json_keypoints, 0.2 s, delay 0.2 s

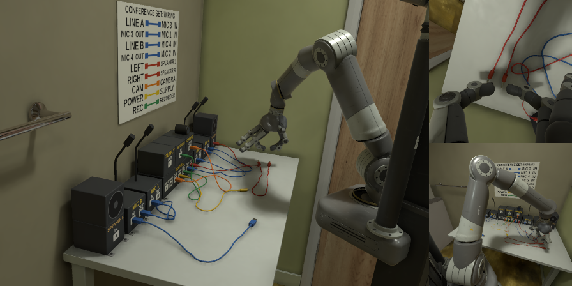R 584 -55 88, 17 -5 -98, 44 90 3, 21, tips 0 -23 158, 30 125 157, 0 21 160, -30 124 157. Camera -430 1059 574, 74 -60 -30, -61 -79 7
{"arm": {"points": [563.6, -49.3, 206.2, 575.4, -73.7, 87.6, 593.2, -37.1, 88.8], "thumb": [0.0, -23.1, 158.1], "index": [30.3, 124.9, 156.9], "middle": [0.0, 20.9, 160.0], "ring": [-30.3, 124.4, 157.0]}}

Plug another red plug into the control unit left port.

{"arm": {"points": [564.1, -63.4, 192.0, 572.5, -90.1, 73.5, 592.5, -54.4, 74.0], "thumb": [0.0, -23.1, 157.9], "index": [30.3, 123.9, 157.5], "middle": [0.0, 21.6, 159.8], "ring": [-30.3, 124.1, 157.1]}}
